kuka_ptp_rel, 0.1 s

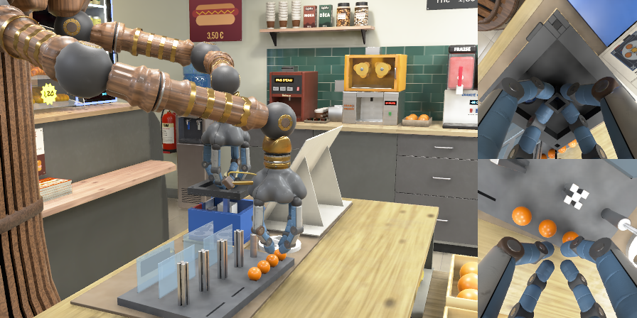R joints 39 75 -100 67 79 -75 -22, 807 -317 86, 0 0 -100, 62 79 0, 20, tips 0 -20 179, 20 0 179, 0 20 179, -20 0 179. L joints 18 78 -99 93 78 -82 -30, 646 -51 165, 0 0 -100, 28 96 0, 20, tips 0 19 177, 20 0 177, 0 -20 177, -20 0 177. Torso joints 515. Base. Camera 890 -1460 493, -14 97 -18, 99 14 -1

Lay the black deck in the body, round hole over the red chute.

R: GRIP(20.3)
L: PTP_REL {A1 -0.07, A2 -0.19, A3 -0.11, A4 -0.19, A5 -0.17, A6 0.13, A7 -0.07}
L: GRIP(5.4)
